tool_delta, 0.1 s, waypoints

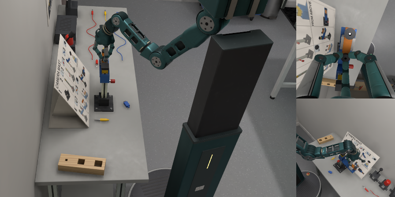R -91 1129 1501, 2 100 -3, 96 -3 -26, 17, tips 0 -17 152, 15 9 151, -15 8 152. Base. Camera 1360, 8 68 73, 99 -12 0

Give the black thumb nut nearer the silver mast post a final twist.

R500499500500500502486t500518490i479488487m521487486 B501500500
